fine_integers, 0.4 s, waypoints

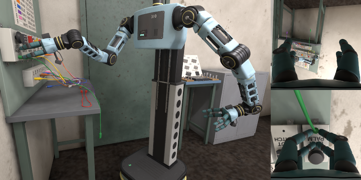R 701 -207 1090, 87 -40 -30, 42 91 1, 11, tips 18 -14 130, 19 13 130, -19 7 128, -19 -7 128. L 3 366 754, 64 -67 -39, 68 72 -12, 112, tips 19 66 131, 19 -66 131, -19 -66 131, -19 66 131. Base. Camera 844 626 1101, -69 -69 -24, -71 70 2
70051,-20730,109002,4051,18390,-2892,1085,1846,-1367,13000,1857,1339,13004,-1857,686,12797,-1857,-668,12773,279,36582,75376,6659,19089,-6096,11170,1857,6605,13107,1857,-6609,13104,-1857,-6609,13104,-1857,6606,13105,0,0,0

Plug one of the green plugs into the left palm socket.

69831,-20630,109100,4103,18603,-2855,2588,1846,-2121,13050,1857,2091,13055,-1857,1920,13097,-1857,-1900,13072,290,36590,75378,6672,19091,-6078,11170,1857,6611,13104,1857,-6607,13105,-1857,-6607,13105,-1857,6615,13101,5,-2,-1
